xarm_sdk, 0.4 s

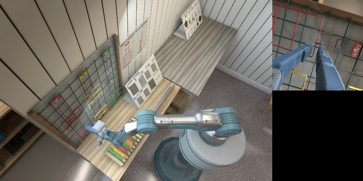R 743 391 251, 97 22 -8, 9 0 100, 17. Base. Camera 254 536 1467, 27 -42 -87, -82 -57 2
arm.set_servo_cartesian([742.9, 390.6, 250.8, 94.8, -0.9, 102.8])
arm.set_gripper_position(161)
base.move(0.0, 0.0, 0.0)

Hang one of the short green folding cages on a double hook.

arm.set_servo_cartesian([682.2, 374.4, 292.7, 94.9, -0.8, 107.7])
arm.set_gripper_position(227)
